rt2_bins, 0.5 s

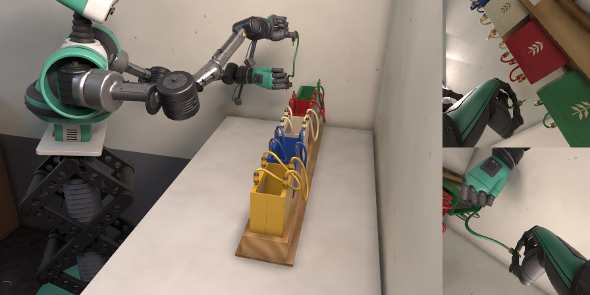R 711 -45 401, 99 1 -11, -2 100 -9, 0, tips 18 35 107, 19 56 108, 6 45 63, -10 43 56, -22 42 51. L 732 35 224, 100 9 -4, -9 99 -5, 0, tips 18 -36 105, 20 -56 107, 7 -45 63, -10 -42 56, -22 -42 51. Base. Camera 232 -1350 641, 16 89 -42, 98 -18 -1

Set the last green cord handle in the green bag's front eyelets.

0 178 172 102 136 121 85 254 128 128 128 128 128 128 128 128 128 128 128 128 128 128 128 179 178 127 126 126 133 254 128 128 128 128 128 128 128 128 128 128 128 128 128 128 128 128 128 128
